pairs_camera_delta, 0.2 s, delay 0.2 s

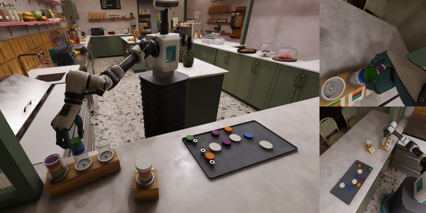R -310 127 588, 2 88 48, -30 47 -83, 35, tips 14 21 124, 24 70 125, 6 71 125, -10 42 56, -22 41 51. Base. Camera 580, -2 -88 -48

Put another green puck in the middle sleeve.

position x=+2 y=+8 z=+5 rotation rx=-0.1 ry=-0.1 rz=+0.1 grip=-15 thumb thumb_x=+2 thumb_y=+28 thumb_z=-8 index index_x=-2 index_y=-15 index_z=-3 middle middle_x=+0 middle_y=-14 middle_z=-5 ring ring_x=+0 ring_y=+1 ring_z=+0 little little_x=+1 little_y=+0 little_z=+0 | base forward=+0 left=+0 turn_left=+0.0
